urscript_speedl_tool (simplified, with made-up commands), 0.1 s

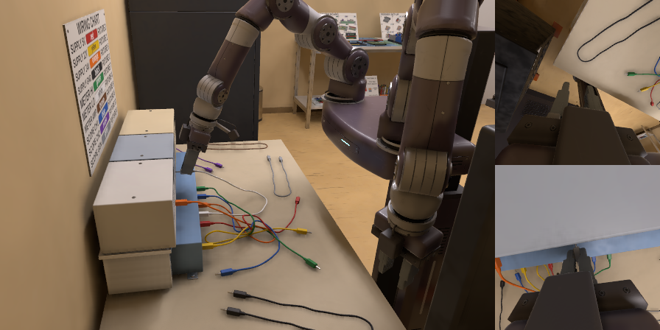R -157 461 953, -33 94 -6, -16 0 99, 11. L 266 458 539, 7 98 19, -55 -12 82, 32. Base. Camera 1415, 1 43 90, 100 -1 0

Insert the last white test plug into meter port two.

right: speedl(in_tool([0.034, -0.005, 0.007, 0.00, 0.00, 0.00]), a=5)
right: rq_move(255)
left: speedl(in_tool([0.000, 0.000, 0.000, 0.00, 0.00, 0.00]), a=5)
left: rq_move(169)
set_base([0.000, 0.000, 0.00])
